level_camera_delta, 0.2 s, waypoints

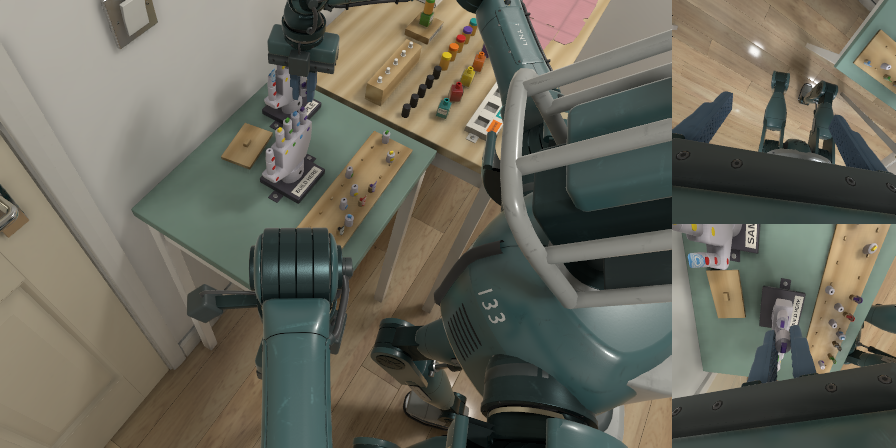R -22 662 705, 0 100 1, 98 0 -18, 15. L -11 567 189, 0 100 0, 25 0 97, 110. Base. Camera 877, 5 84 54, 100 -5 0

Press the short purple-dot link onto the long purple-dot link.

R498524498500500500485 L500500500 B501501500
